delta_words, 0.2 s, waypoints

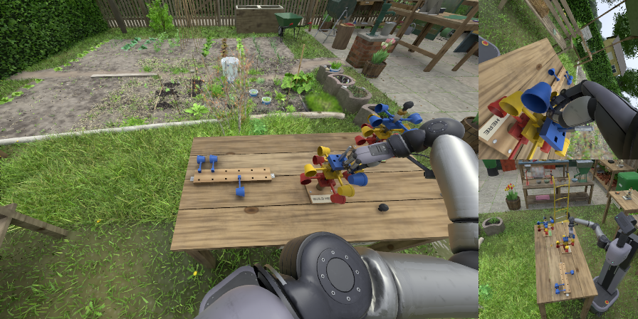R 362 417 309, -5 98 18, -100 -5 3, 1, tips 13 32 104, 21 45 106, 5 46 105, -8 36 47. Base. Head -33 50. Camera 645, 0 77 64, 100 0 0

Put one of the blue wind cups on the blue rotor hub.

R down 6 tipaway 1 tipleft 1 close 1t502513495i498492497m500495498r500500500 B500500500 E501500
